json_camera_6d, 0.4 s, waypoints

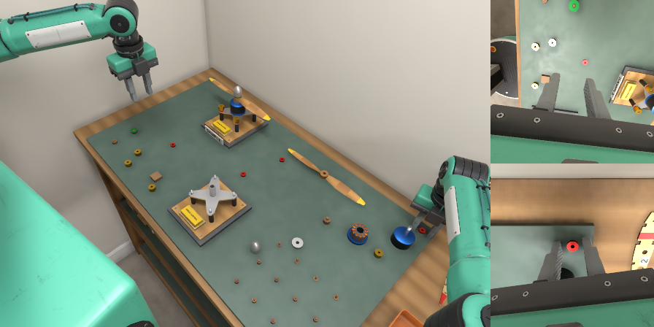R 453 165 862, -2 67 74, 79 46 -40, 29. L -279 -189 909, -1 67 74, 73 -50 46, 35. Base. Camera 769, 1 -67 -74
{"right": {"position": [0.453, 0.165, 0.862], "rotation": [0.611, -0.580, 0.539, 0.792, 0.461, -0.401], "gripper": 0.029}, "left": {"position": [-0.279, -0.189, 0.909], "rotation": [-0.681, -0.550, 0.484, 0.732, -0.498, 0.465], "gripper": 0.035}, "base": [0.000, 0.000, 0.000]}

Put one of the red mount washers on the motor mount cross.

{"right": {"position": [0.453, 0.166, 0.862], "rotation": [0.605, -0.586, 0.539, 0.797, 0.451, -0.402], "gripper": 0.000}, "left": {"position": [-0.279, -0.189, 0.909], "rotation": [-0.671, -0.560, 0.487, 0.741, -0.487, 0.462], "gripper": 0.035}, "base": [0.000, 0.000, 0.000]}
